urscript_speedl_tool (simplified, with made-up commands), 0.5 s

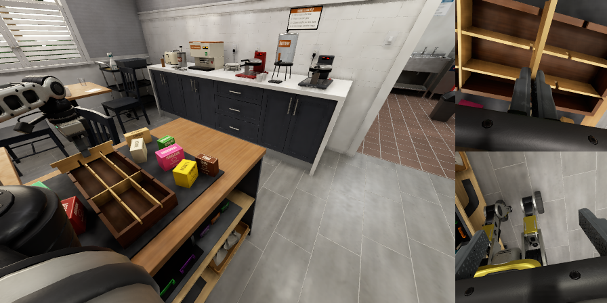R 291 205 13, 0 100 0, 81 0 -58, 110. L -481 321 442, 0 100 0, -81 0 59, 4. Base. Head 35 35. Camera 470, 0 58 81, 100 0 0

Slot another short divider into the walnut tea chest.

right: speedl(in_tool([0.000, 0.000, 0.000, 0.00, 0.00, 0.00]), a=5)
right: rq_move(0)
left: speedl(in_tool([0.000, 0.000, 0.000, 0.00, 0.00, 0.00]), a=5)
left: rq_move(252)
set_base([0.018, 0.000, 0.000])
set_head([0.00, 0.00])
